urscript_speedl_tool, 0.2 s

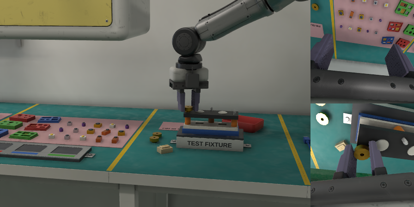R 88 259 1107, 0 100 0, 99 0 17, 26. L -195 74 1160, 0 100 0, -98 0 18, 94. Base. Camera 369, 0 22 97, 100 0 0

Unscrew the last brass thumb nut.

speedl(in_tool([0.000, 0.000, 0.000, 0.00, -0.02, -1.58]), a=5) # right
rq_move(156) # right
speedl(in_tool([0.000, 0.000, 0.000, 0.00, 0.00, 0.00]), a=5) # left
rq_move(0) # left
set_base([0.000, 0.000, 0.00])
